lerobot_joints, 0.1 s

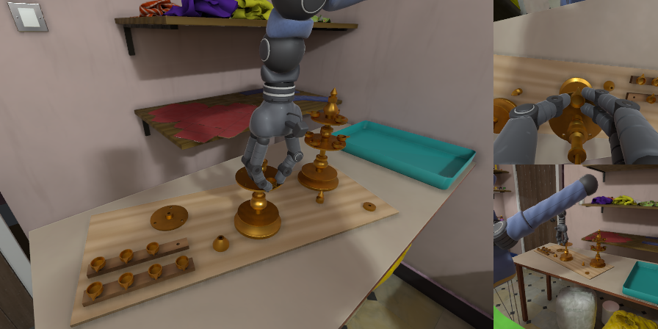R joints 128 37 -119 122 -70 23 90, 641 -174 179, 0 0 -100, 15 99 0, 18, tips 0 -21 177, 15 20 179, -15 20 178. Torso joints 572. Camera 282 136 478, 73 -48 -49, -55 -84 2
{"j1.pos": 128.2, "j2.pos": 36.8, "j3.pos": -119.4, "j4.pos": 121.9, "j5.pos": -70.3, "j6.pos": 22.7, "j7.pos": 89.7, "grip.pos": 12, "thumb_x.pos": 0.0, "thumb_y.pos": -20.7, "thumb_z.pos": 177.0, "index_x.pos": 15.2, "index_y.pos": 19.6, "index_z.pos": 178.6, "middle_x.pos": -15.2, "middle_y.pos": 20.0, "middle_z.pos": 178.2, "t1.pos": 571.6}

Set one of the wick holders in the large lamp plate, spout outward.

{"j1.pos": 128.2, "j2.pos": 36.8, "j3.pos": -119.4, "j4.pos": 121.9, "j5.pos": -70.3, "j6.pos": 22.7, "j7.pos": 89.7, "grip.pos": 2, "thumb_x.pos": 0.0, "thumb_y.pos": -16.2, "thumb_z.pos": 175.6, "index_x.pos": 15.2, "index_y.pos": 15.6, "index_z.pos": 177.4, "middle_x.pos": -15.2, "middle_y.pos": 15.9, "middle_z.pos": 176.1, "t1.pos": 571.6}
